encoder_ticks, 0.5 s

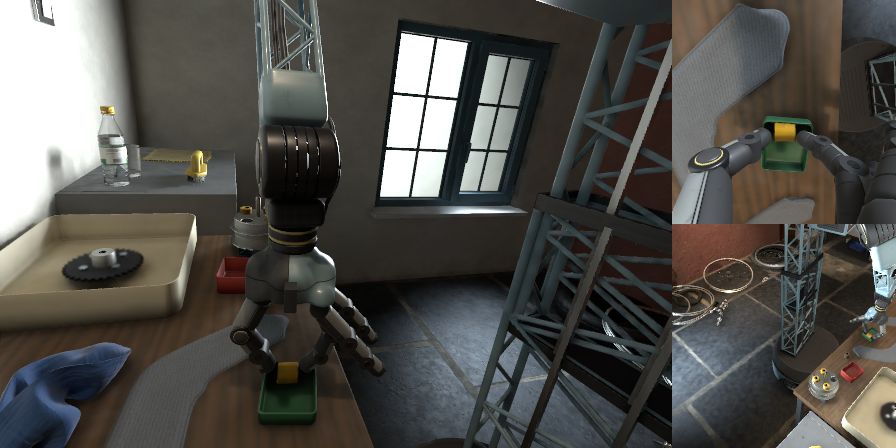R joints 56 85 29 118 54 -36 100, 442 -163 45, 0 0 -100, -93 37 0, 33, tips 0 -29 176, 30 124 157, 0 27 178, -30 122 160. Torso joints 867. Base. Camera 589 202 400, -46 -82 -35, -88 46 8
2682,3020,2373,3395,2661,1639,3191,33,0,-29,176,30,124,157,0,27,178,-30,122,160,867,0,0,2048

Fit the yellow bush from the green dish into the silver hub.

2681,3021,2371,3392,2666,1642,3188,23,0,-25,176,30,124,157,0,21,178,-30,125,156,867,0,0,2048
